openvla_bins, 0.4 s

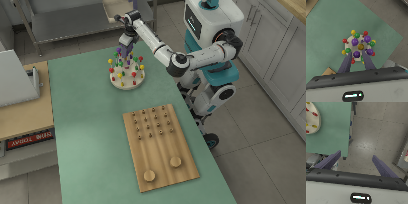R -129 -613 1642, 0 62 79, -29 -75 59, 128. L -141 -265 1379, -20 43 88, 45 -75 47, 40. Base. Camera 1148, 0 -62 -79

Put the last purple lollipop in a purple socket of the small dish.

128 128 128 128 128 128 255 128 123 121 128 128 128 79 128 128 128
